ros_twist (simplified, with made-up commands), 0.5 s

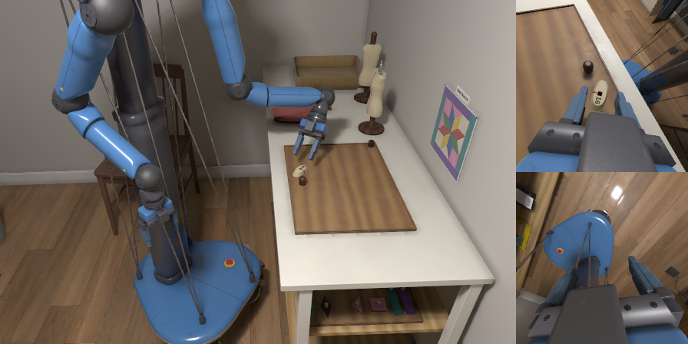R 92 -216 772, 0 0 -100, -27 -96 0, 94. L 369 270 872, -4 -70 -71, -100 5 0, 52. Base. Camera 839 -885 1683, -41 70 -58, 88 48 -3

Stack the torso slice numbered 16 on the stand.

right_twist: {linear: {x: 0.000, y: 0.000, z: 0.000}, angular: {x: 0.00, y: 0.00, z: 0.00}}
right_gripper: {position: 0.094}
left_twist: {linear: {x: -0.002, y: -0.041, z: -0.065}, angular: {x: 0.00, y: 0.00, z: 0.00}}
left_gripper: {position: 0.049}
cmd_vel: {linear: {x: 0.000, y: 0.000}, angular: {z: 0.000}}
